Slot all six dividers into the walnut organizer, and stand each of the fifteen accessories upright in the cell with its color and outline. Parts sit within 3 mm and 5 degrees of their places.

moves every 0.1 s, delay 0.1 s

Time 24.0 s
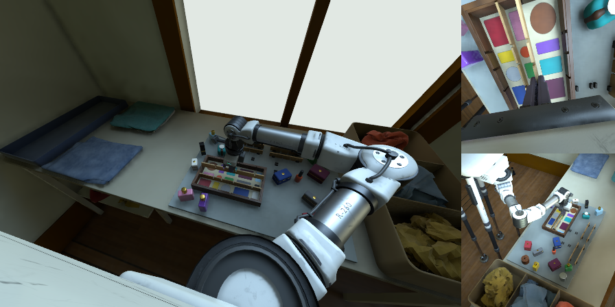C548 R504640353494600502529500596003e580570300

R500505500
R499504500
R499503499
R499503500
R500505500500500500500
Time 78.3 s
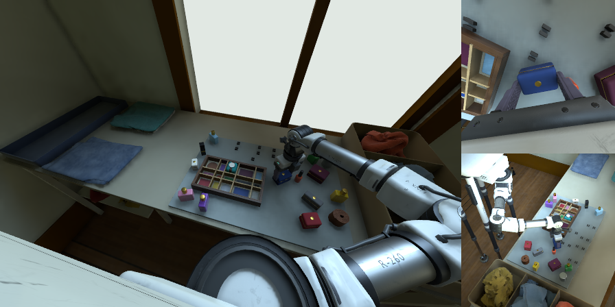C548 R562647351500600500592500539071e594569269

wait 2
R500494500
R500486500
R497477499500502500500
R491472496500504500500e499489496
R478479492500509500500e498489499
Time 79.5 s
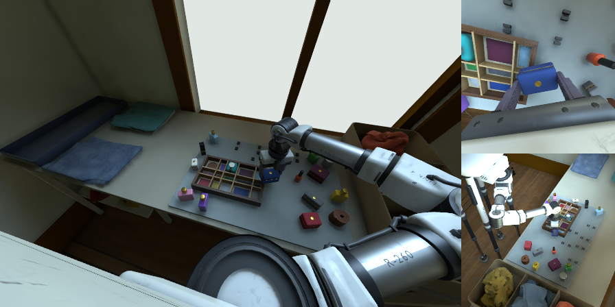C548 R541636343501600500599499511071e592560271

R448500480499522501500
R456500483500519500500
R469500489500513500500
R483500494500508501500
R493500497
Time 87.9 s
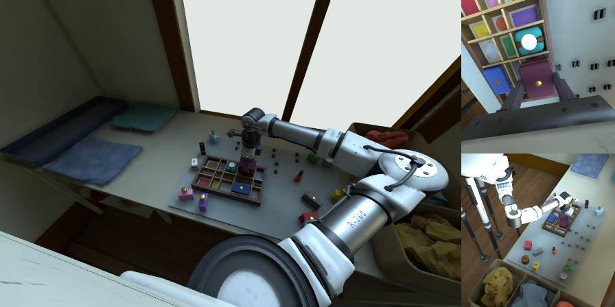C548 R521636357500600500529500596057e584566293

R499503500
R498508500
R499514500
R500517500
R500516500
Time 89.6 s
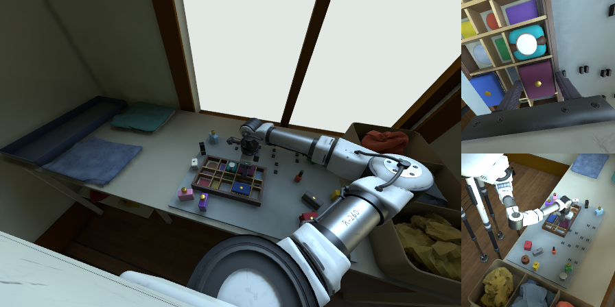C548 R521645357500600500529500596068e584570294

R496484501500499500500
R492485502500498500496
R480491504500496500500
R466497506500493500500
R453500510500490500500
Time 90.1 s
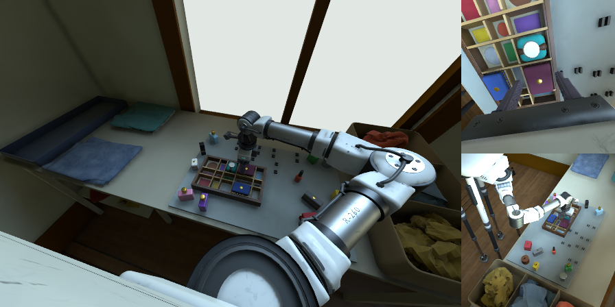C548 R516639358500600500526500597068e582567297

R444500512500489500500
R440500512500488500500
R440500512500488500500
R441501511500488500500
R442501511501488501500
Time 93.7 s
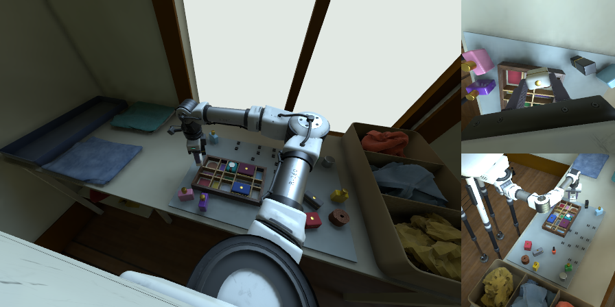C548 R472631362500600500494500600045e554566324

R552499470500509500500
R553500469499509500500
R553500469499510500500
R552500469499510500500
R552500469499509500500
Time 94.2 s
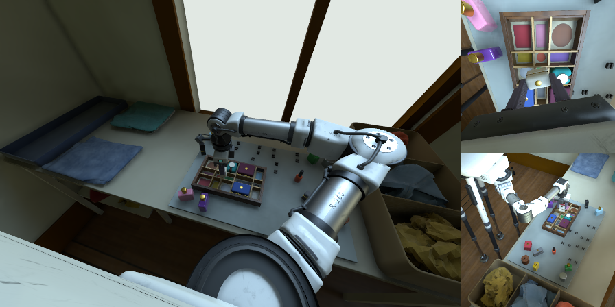C548 R500631345500600500512500599045e579563300

R552501470500509500500
R550500472500509500500
R545500474499508499500
R534503479499506499500
R523507486500505500500e509506470
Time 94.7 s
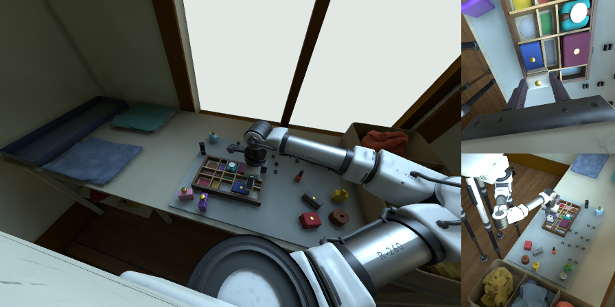C548 R524631332500600500526500597045e591563275

R512511493e505509485
R505512498e502507496
R500508500e500504502
hold
hold
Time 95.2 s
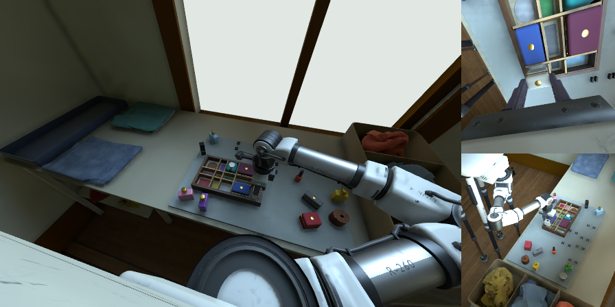C548 R528636329500600500529500596045e594566267

hold
R500503501
R500508501
R500514500
R500517500
R500516500
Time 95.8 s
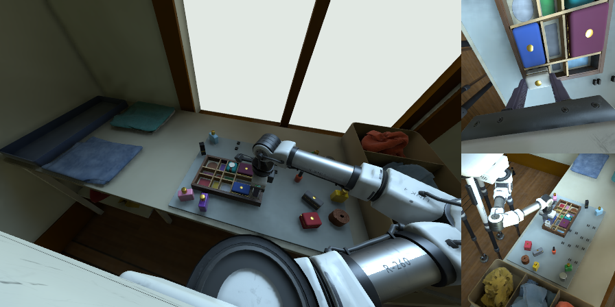C548 R528641329500600500529500596045e594568268

R500514500
R500509500
R500504500500500500511
hold
hold
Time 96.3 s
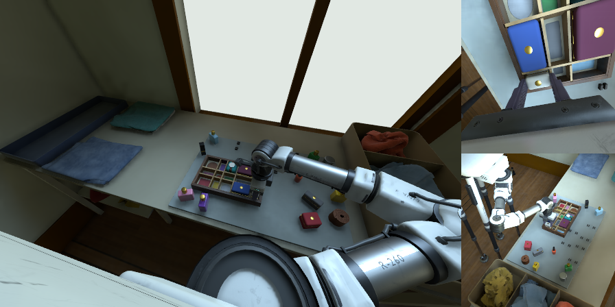C548 R528645329500600500529500596045e594570269

hold
R500500500
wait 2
R500493500
R501486500500499500500
R506484499500497500500
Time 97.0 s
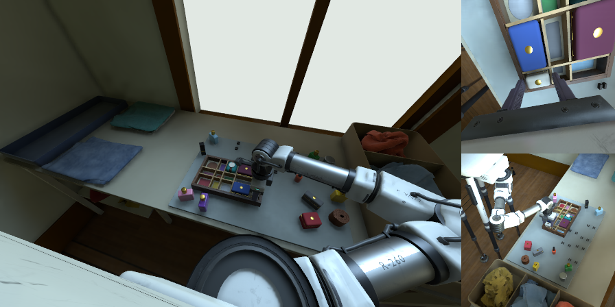C548 R528643329500600500529500596056e594570269

R514487499500493500534
R530493498500486500500
R545498495500479500500
R558500494500473500500
R564500493501469500500
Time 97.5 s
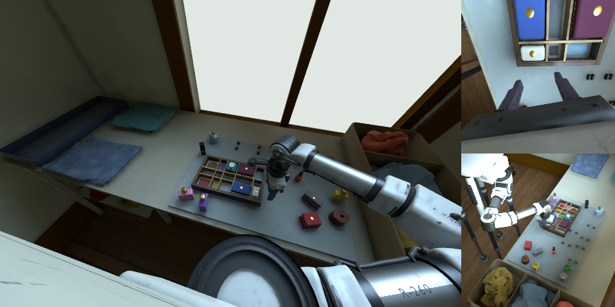C548 R544639327500600500503500600072e595567257

R567500493501468500500
R566500493500468499500
R561500494500470499500
R553501495500473499500
R537504496500481499500
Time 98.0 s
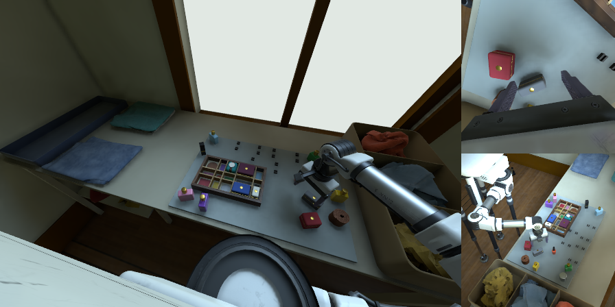C548 R578639323500600500449499586090e595570236

R521506498500489499500
R509504500
R503501500500499500500
hold
hold
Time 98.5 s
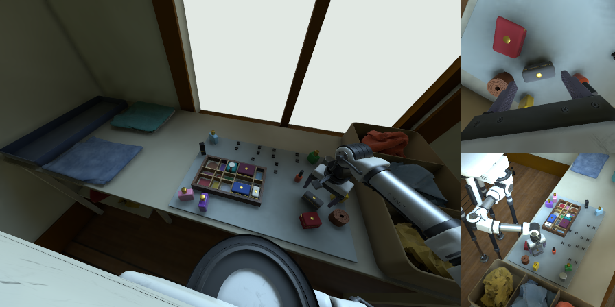C548 R587640322500600500437500578090e595571233

hold
hold
hold
R499500500
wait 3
R499506500
R499512500e501510501
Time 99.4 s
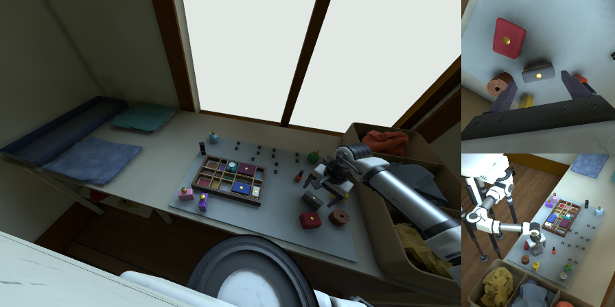C548 R586641322500600500437500578090e595572233

R498515500
R498514500500500500460
R499509500500500500460
R500504501500500500460
hold
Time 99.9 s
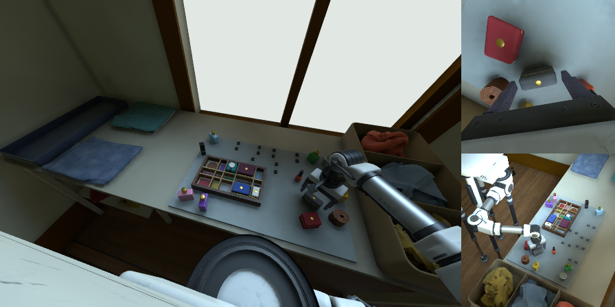C548 R586647322500600500437500578089e595576233

R500501500500500500460
R500500500500500500490
R500500500500500500490
R500500500500500500490
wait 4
R500495500
R499487500
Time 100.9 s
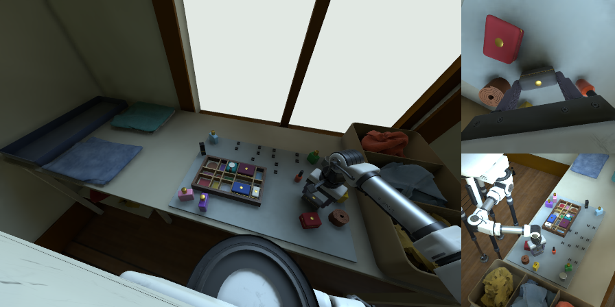C548 R586647322500600500437500578071e595576233

R495475501500499500500
R489466503500497500500
R477468508500494500500
R464477512500491500500
R453488515500488500500
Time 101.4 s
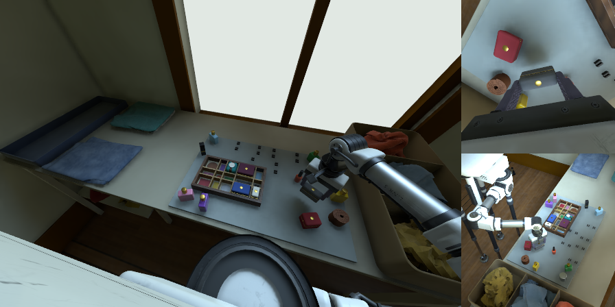C548 R578633325500600500432500574071e595569235

R445496517500486500500
R442500518500485500500
R443500518500485501500
R443500518500486501500
R443500519500486500500
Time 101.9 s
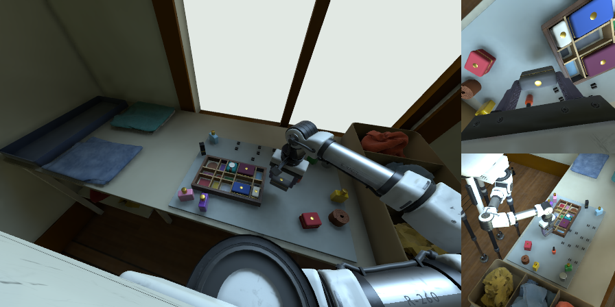C548 R548631334500600500415500553071e595566255

R444500518500486500500
R447500517500486501500
R455503514500489501500
R466506511500492500500
R480510507501495500500
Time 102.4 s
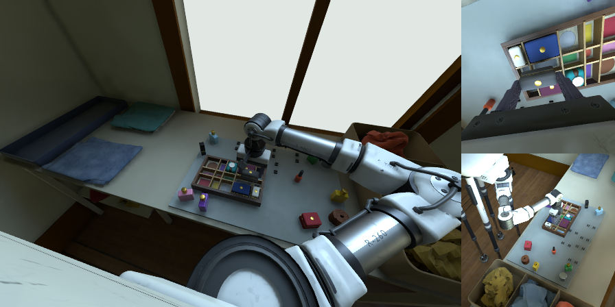C548 R521632343500600500405500532071e589566282

R492512503
R498508500500499501500
hold
R500500500
hold
hold
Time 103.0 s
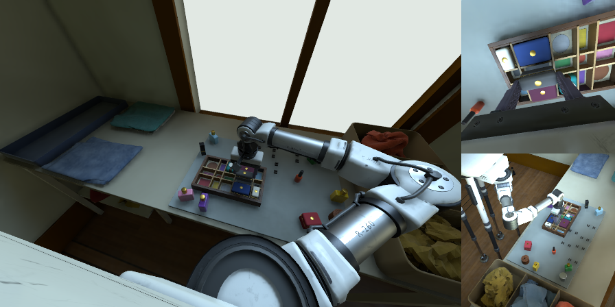C548 R517636345500600500404500529071e587568288

R500503500
R500508499
R500514499
R500517500
R500516500
R499514500
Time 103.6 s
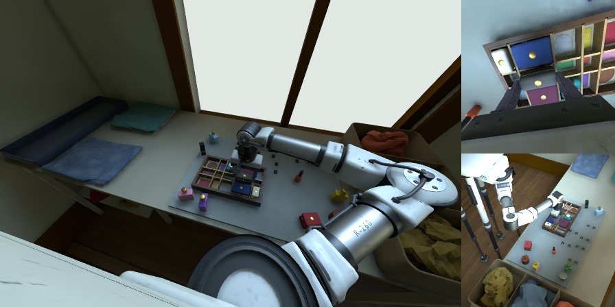C548 R517641345500600500404500529071e587570288

R500509500
R500504500500500500511
hold
hold
hold
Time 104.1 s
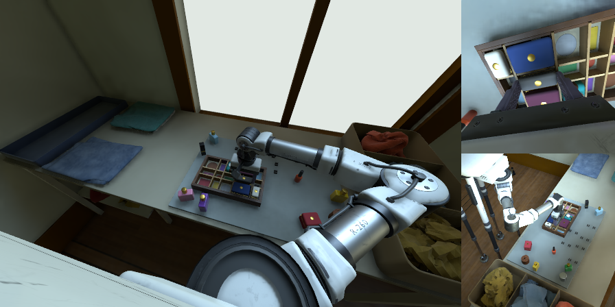C548 R517645345500600500404500529071e587572289

hold
hold
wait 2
R500493500
R500484501
R498474503500501500500
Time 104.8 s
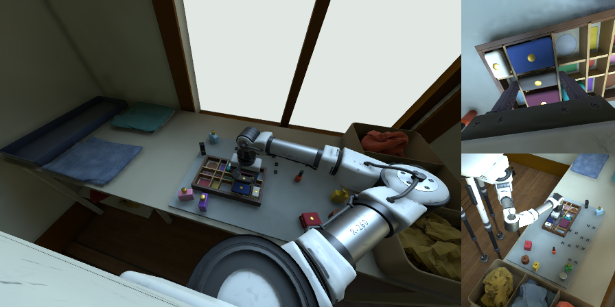C548 R517644345500600500404500529082e587572289

R493470506500504500460
R483478516500510500500
R472489527500516500500
R461497537499522500500
R455500543500526500500e460501551
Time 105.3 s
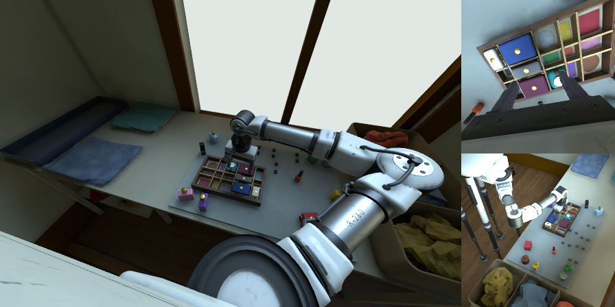C548 R510633352500600500409500542077e582566297

R452500546500527499500e456503549
R452500546500528500500
R452501546501528500500
R453501546501527500500
R456501542501525500500
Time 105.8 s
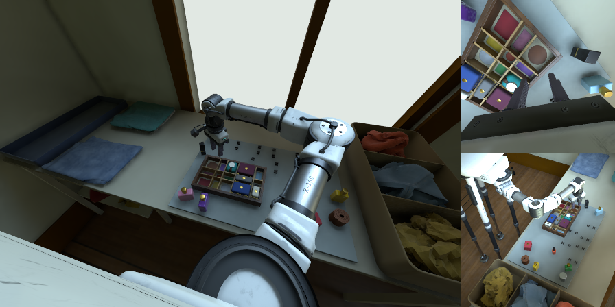C548 R485632376500600499441500581042e557566322

R462501536501522500500
R474500526501515500500
R486501515501509500500
R495501507
hold
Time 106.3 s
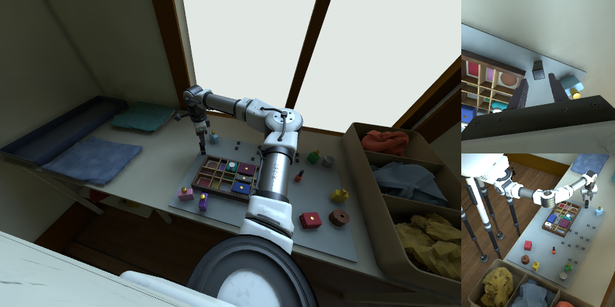C548 R467632392500600500472500596042e535568334

hold
R500500500500500500500
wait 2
R500503500
R500507499
R499514499
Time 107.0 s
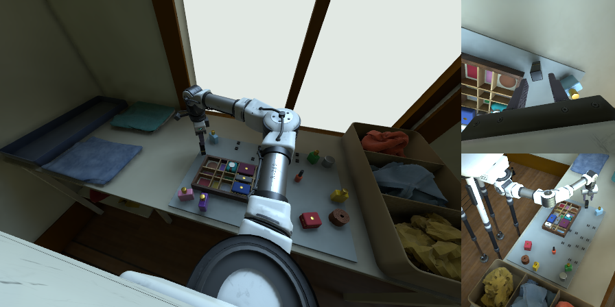C548 R467633393500600500472500596042e535569334

R498518498
R498516498500499500500
R499510499500499500460
R500505500500500500460
R500503500500500500460
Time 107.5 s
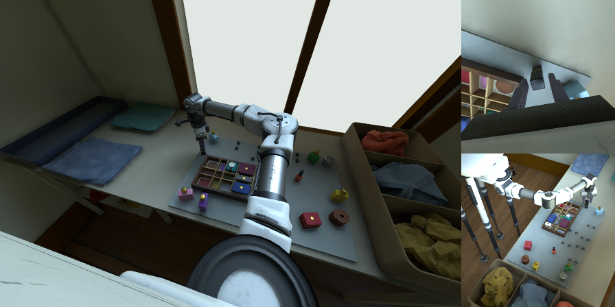C548 R466640392500600500472500596042e535572334

R500501500500500500468
hold
hold
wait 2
R500493500
R502484499
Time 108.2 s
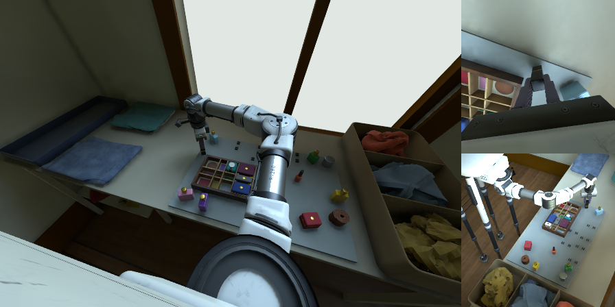C548 R466640392500600500472500596023e535572334

R507471495500502500500
R514463489500504500500
R527468479500507500500
R539481469500510500500
R548492462499512500500
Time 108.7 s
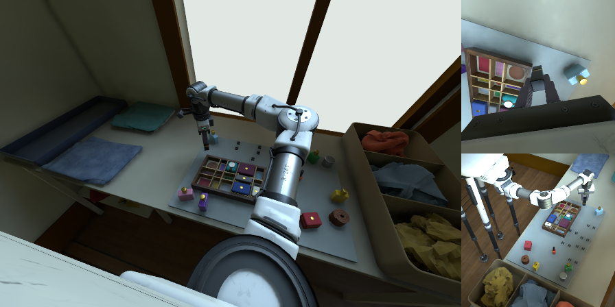C548 R477625383500600501481499598023e549562327

R552498459499513500500
R553500458499513500500
R553500458499513500500
R553500458499514500500
R553501458499514500500
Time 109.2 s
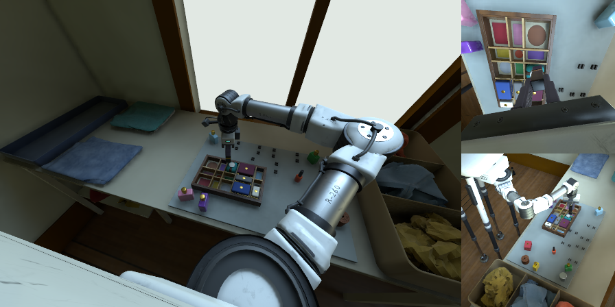C548 R503624363500600501503499600023e570558309

R553501458499513500500
R550501460499513500500
R542502467500511500500
R531505475500508499500
R518510486499505499500
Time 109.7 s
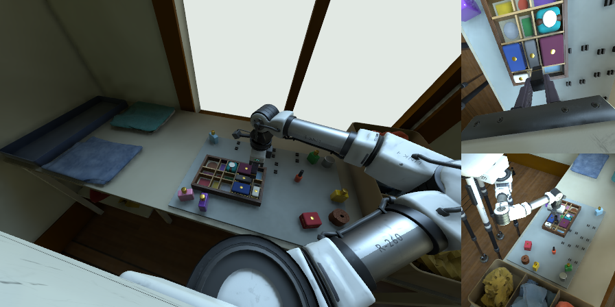C548 R529625342500600501527499596023e590556275

R508514494499502500500
R503510499
hold
R500500500
hold
hold
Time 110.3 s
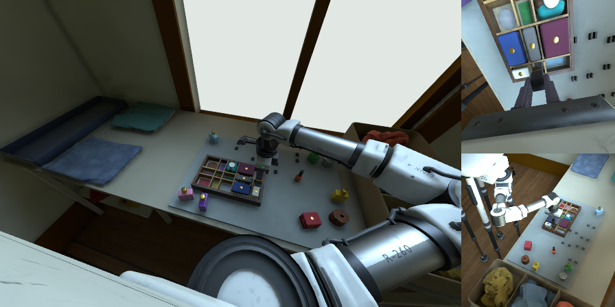C548 R532629340500600500528500596023e591558273

R499503500
R499507500
R500513500
R500517500
R500517500
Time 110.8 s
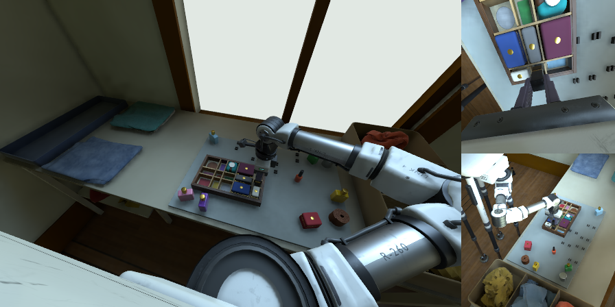C548 R531634340500600500528500596023e591560274

R500513500
R500508500
R499504500500500500511
hold
hold
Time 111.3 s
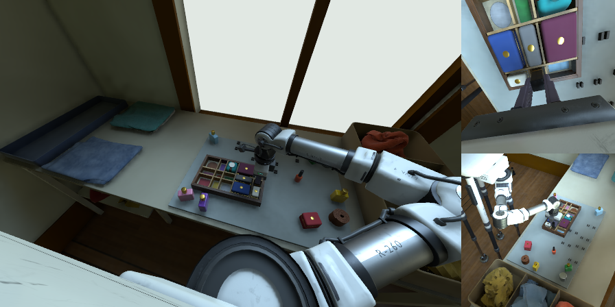C548 R531639340500600500528500596023e591562275

hold
hold
hold
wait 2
R500494500
R501488500
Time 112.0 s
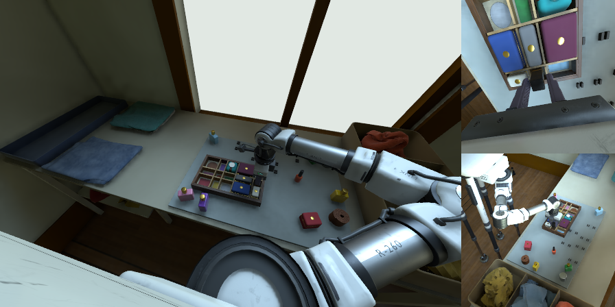C548 R531638340500600500528500596034e591562275

R502482499
R505481496500499500530
R513487489500497500500
R522495482500495500500
R533499473500493500500
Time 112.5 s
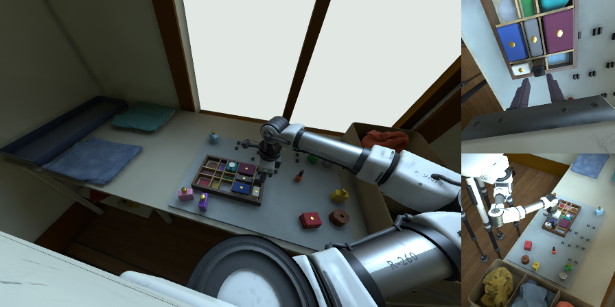C548 R537630336500600500524500597042e592559266

R541500466500491500500
R546500462500490500500
R547500462500490500500
R546501462500490500500
R545504463500490500500
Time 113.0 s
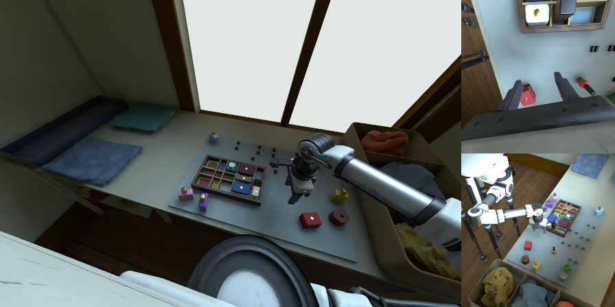C548 R558630318500600500509500600064e594561238

R541514467500491500500
R535523472500492500500
R523522481500494499500
R513516489
R505508496
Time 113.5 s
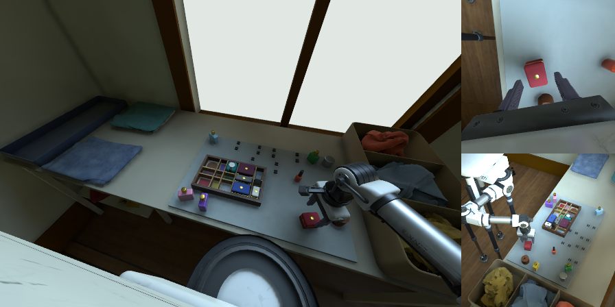C548 R576639303500600501494499600064e589567214

R501503499499500500500
R500500500
hold
hold
hold
R500506500e501507500
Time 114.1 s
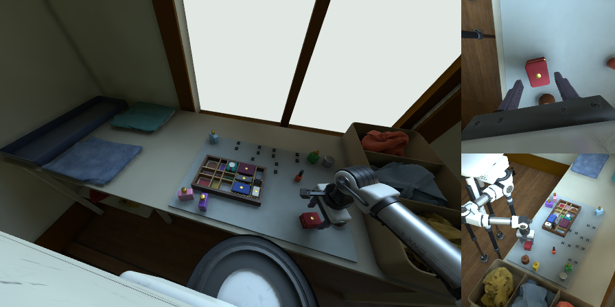C548 R577640302500600500494500600064e589568214

R499512500
R499515500
R499514500500500500460
R500509500500500500460
R500504500500500500460
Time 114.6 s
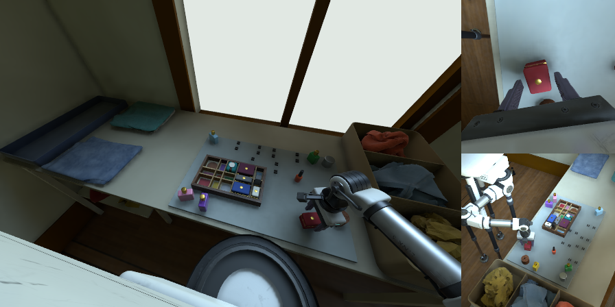C548 R577647302500600500494500600064e589572214

hold
hold
R500500500500500500460
R500500500500500500490
R500500500500500500490
R500500500500500500490
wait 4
R500494500
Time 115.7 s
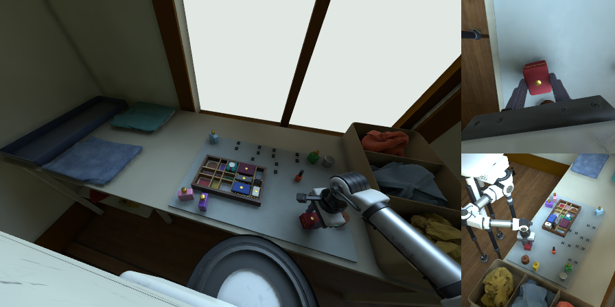C548 R577647302500600500494500600045e589572214

R499485501
R494473502500501500500
R486465505
R472471511500502500500
R459483517500504500500
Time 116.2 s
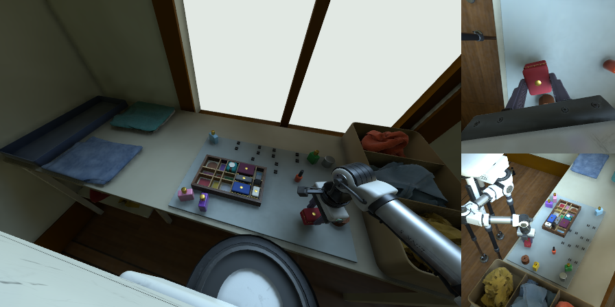C548 R574636303500600500495500600045e589566215

R449493521500505500500
R443497524500506500500
R441500524500506501500
R441500524500506501500
R440500524500506501500
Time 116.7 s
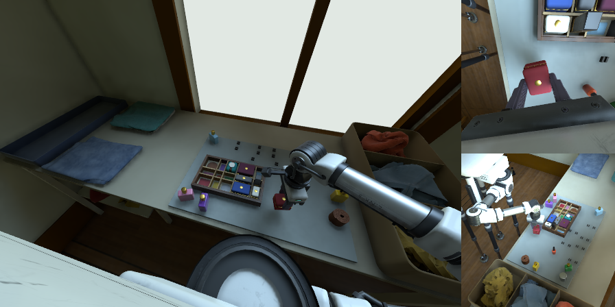C548 R547632315501600500505500600045e594561239

R441500524500506500500
R441500525500506500500e487498575
R441500525500506501500
R441500525500506501500
R441500524501506500500
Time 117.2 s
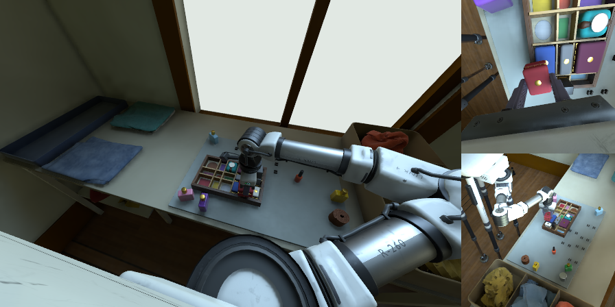C548 R514632328500600500516500599045e588558280

R441500524501505500500
R442500524500505500500
R447501522500505500500
R455503519500505500500
R469507513
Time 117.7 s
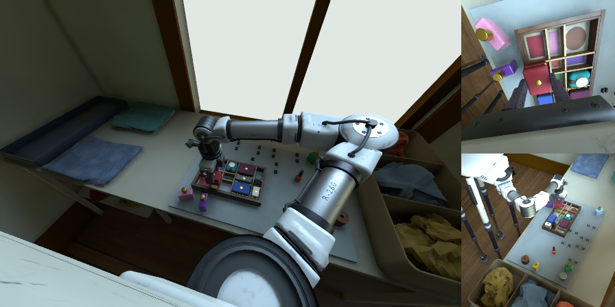C548 R480632342501600500526500596045e562557316

R483510507501501501500
R493508503501501501500
hold
R500500500
hold
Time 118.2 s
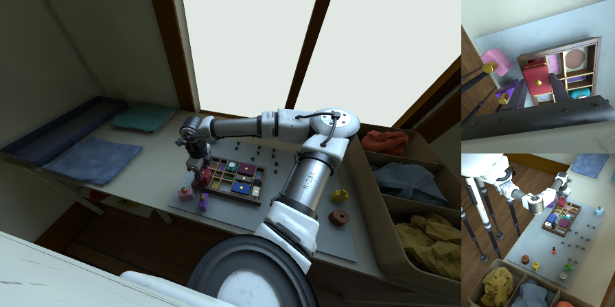C548 R473636345500600500529500596045e558559320

hold
hold
hold
R501500500
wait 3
R499503499500499500500
R499507499
